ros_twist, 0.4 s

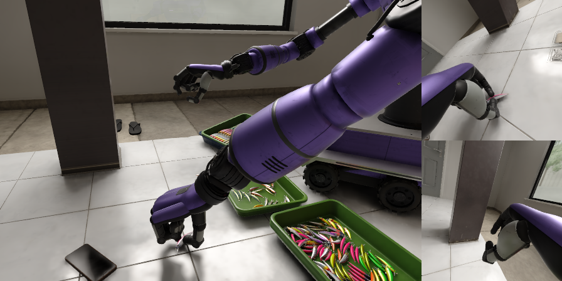R 960 182 291, 38 45 -81, 89 7 45, 14, tips 30 53 195, 30 111 198, 10 76 130, -17 70 115, -37 68 104. L 605 766 12, 1 1 -100, -99 -14 -1, 0, tips 29 -62 196, 32 -95 198, 12 -78 114, -18 -73 102, -38 -72 92. Camera 237 1314 625, 41 -83 -39, -89 -45 2

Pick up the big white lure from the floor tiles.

right_twist: {linear: {x: 0.000, y: 0.000, z: 0.000}, angular: {x: 0.00, y: 0.00, z: 0.00}}
right_gripper: {position: 0.014}
right_thumb: {thumb_x: 0.000, thumb_y: 0.000, thumb_z: 0.000}
right_index: {index_x: 0.000, index_y: 0.000, index_z: 0.000}
right_middle: {middle_x: 0.000, middle_y: 0.000, middle_z: 0.000}
right_ring: {ring_x: 0.000, ring_y: 0.000, ring_z: 0.000}
right_little: {little_x: 0.000, little_y: 0.000, little_z: 0.000}
left_twist: {linear: {x: 0.001, y: 0.000, z: 0.085}, angular: {x: 0.00, y: 0.00, z: 0.00}}
left_gripper: {position: 0.000}
left_thumb: {thumb_x: 0.000, thumb_y: 0.000, thumb_z: 0.000}
left_index: {index_x: 0.000, index_y: 0.000, index_z: 0.000}
left_middle: {middle_x: 0.000, middle_y: 0.000, middle_z: -0.003}
left_ring: {ring_x: 0.001, ring_y: -0.001, ring_z: -0.003}
left_little: {little_x: 0.000, little_y: 0.000, little_z: 0.000}
